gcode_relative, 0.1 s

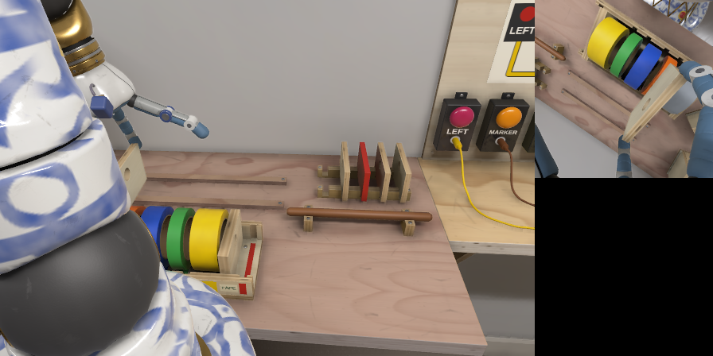R 369 97 210, 1 -29 -96, -1 96 -29, 142, tips 0 -112 126, 66 38 146, -66 39 146. Base. Camera -113 -163 527, 81 11 -58, 11 -99 -4

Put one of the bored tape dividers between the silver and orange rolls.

G91 G1 X-4.7 Y7.6 Z-1.5
